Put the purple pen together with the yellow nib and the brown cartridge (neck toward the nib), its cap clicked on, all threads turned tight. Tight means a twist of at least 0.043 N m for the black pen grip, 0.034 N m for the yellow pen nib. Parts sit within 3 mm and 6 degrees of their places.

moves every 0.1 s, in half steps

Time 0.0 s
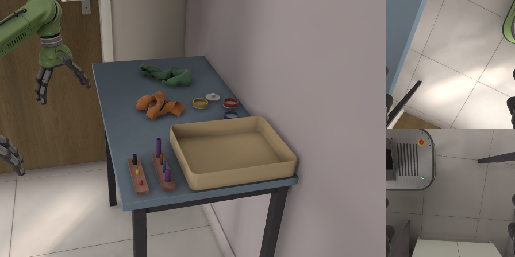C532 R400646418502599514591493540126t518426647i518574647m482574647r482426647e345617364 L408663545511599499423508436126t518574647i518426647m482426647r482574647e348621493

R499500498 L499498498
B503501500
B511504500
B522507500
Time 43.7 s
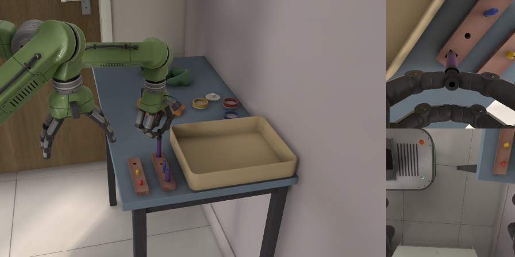C532 R441646451502599514592493539126t518426647i518574647m482574647r482426647e386616398 L481680516500600500431500427007t518512630i518489630m482495629r482505629e405609506

L512500508500606500500
L513498504500606500500
L514498502500606500500
L513500498498606499500
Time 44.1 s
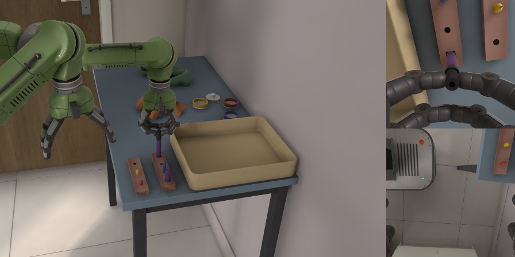C532 R441646451502599514592493539126t518426647i518574647m482574647r482426647e386616398 L484680517499600500400499499007t518512630i518489630m482495629r482505629e408611507

L514498496498606499500
L512498493501606498500
L510500488501606498500
L508498488500604500500
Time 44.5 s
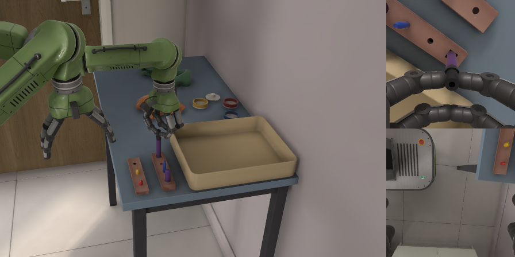C532 R441646451502599514592493539126t518426647i518574647m482574647r482426647e386616398 L487680516500600500430500571007t518512630i518489630m482495629r482505629e410613506

L506498487500594500500
L503498489500578500500
L500498492500560500500
L498498493500546500500
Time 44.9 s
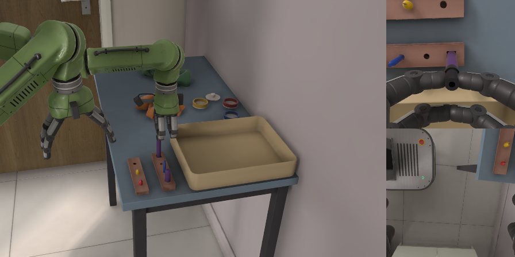C532 R441646451502599514592493539126t518426647i518574647m482574647r482426647e386616398 L488680513500600500482500598007t518512630i518489630m482495629r482505629e412614506

L498498493500540500500
L498498493500538500500
L496498493500540500500
L495498494500540500500
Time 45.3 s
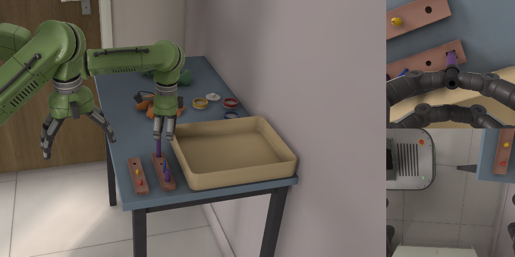C532 R441646451502599514592493539126t518426647i518574647m482574647r482426647e386616398 L488680512500600500513500599006t519512630i518489630m482495629r482505629e412615505

L495498494500540500500
L495498494501538498500
L495498494501538498500
L494500494500540500500
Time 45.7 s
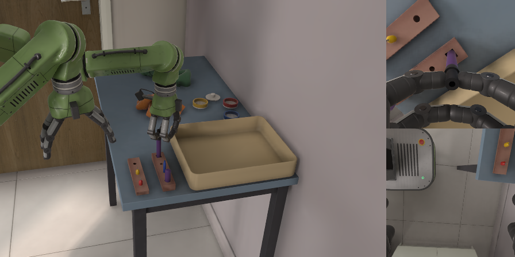C532 R441646451502599514592493539126t518426647i518574647m482574647r482426647e386616398 L488680511500600500541500591006t519512630i518489630m482495629r482505629e411617504

L494500494500540500500
L493500496500536500500
L494500498500524500500
hold
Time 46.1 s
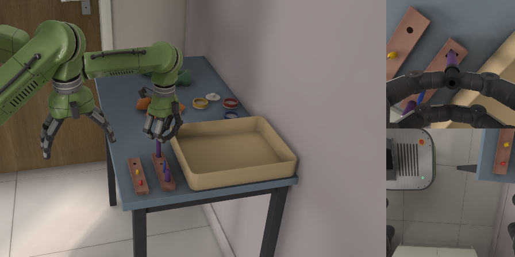C532 R441646451502599514592493539126t518426647i518574647m482574647r482426647e386616398 L487680510500600500562500578006t519512630i518489630m482495629r482505629e410617504

Le504512499
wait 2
Lt500489493i500517489m500515490r500485490
Lt500496498i500507497m500506497r500494497
Lt500501500i500500501m500500501r500500501
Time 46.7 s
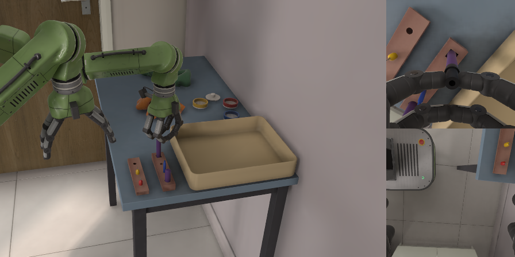C532 R441646451502599514592493539126t518426647i518574647m482574647r482426647e386616398 L487680510500600500563500578007t519512630i518489630m482495629r482505629e410618504

Li500499500m500499500r500501500
Lt500502499i500498499m500499499r500501499
Lt500502500i500497500m500498499r500502499
Lt500506500i500494500m500493500r500507500
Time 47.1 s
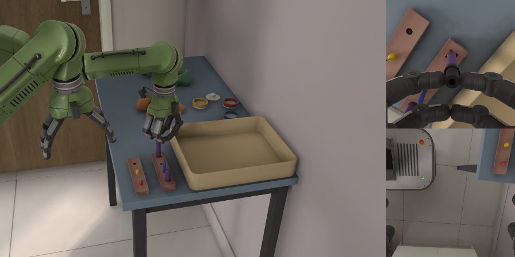C532 R441646451502599514592493539126t518426647i518574647m482574647r482426647e386616398 L487680510500600500563500578011t519515630i518487630m482493630r482508629e410618504

Li500493500m500490500r500510500
Lt500503500i500496500m500491501r500509501
hold
Lt500499500
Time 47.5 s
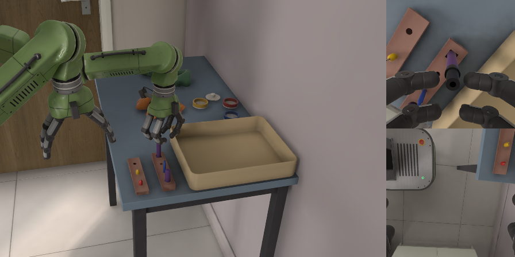C532 R441646451502599514592493539126t518426647i518574647m482574647r482426647e386616398 L487680510500600500563500578022t519519630i518482630m482483630r482517630e410618504

hold
Lm500499500
hold
hold
